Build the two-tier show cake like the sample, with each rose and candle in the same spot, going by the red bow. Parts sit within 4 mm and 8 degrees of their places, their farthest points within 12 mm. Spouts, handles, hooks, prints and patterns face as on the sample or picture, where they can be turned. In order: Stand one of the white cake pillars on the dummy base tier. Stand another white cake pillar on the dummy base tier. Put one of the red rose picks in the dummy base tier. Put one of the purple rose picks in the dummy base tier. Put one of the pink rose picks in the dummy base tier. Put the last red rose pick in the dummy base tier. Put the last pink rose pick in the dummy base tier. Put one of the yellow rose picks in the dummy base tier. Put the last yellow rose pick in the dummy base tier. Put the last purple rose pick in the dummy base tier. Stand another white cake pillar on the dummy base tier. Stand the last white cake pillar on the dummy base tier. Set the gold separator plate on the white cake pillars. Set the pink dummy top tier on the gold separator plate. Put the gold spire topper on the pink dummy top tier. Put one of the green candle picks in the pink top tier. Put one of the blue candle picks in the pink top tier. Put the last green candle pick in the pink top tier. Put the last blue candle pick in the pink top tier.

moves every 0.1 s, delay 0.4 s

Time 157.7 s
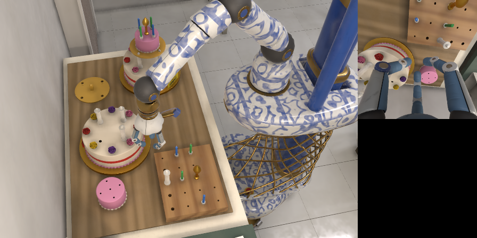C552 R479758421498600500484499401030t500477646i520511646m480512646e536653463

R504509495
R501506498
R500503500
hold
hold
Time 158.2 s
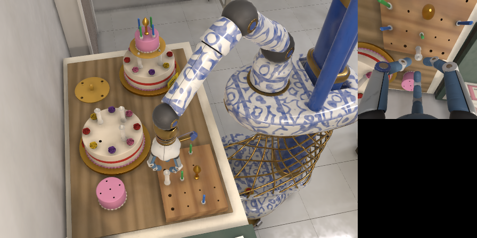C552 R491765405498600500488499401030t500477646i520511646m480512646e539656454

hold
hold
R499507500
R498515501
R499523501500500501500
R500527500
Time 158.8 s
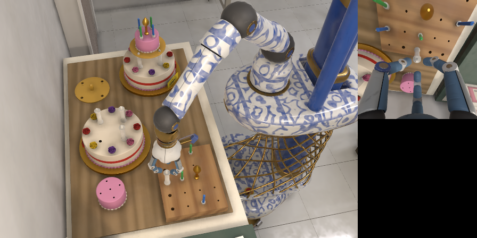C552 R491767405498600499488499401030t500477646i520511646m480512646e539657453

R501523500
R500515500
R500507501
R500502500
hold
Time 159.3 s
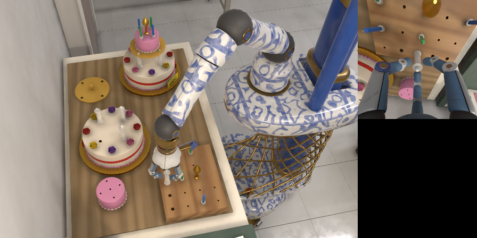C552 R491777405497600500488499401030t500477646i520511646m480512646e536661451

hold
Rt500502500i498499500m501499500
Rt500504500i496498500m503498500
hold
Rt500504500i496498500m504498500
Rt500504500i496498500m504498500
Rt500504500i496498500m504498500
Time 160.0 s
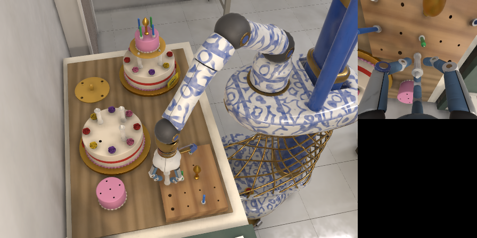C552 R491780405497600499488499401029t500478646i519511646m480512646e535663449

Rt500504500i496498500m504498500
Rt500504500i496497500m504498500
Rt500500501i500499500m504498500
Rt500502499i495497498m504497498
Rt500509495i488493492m511493493
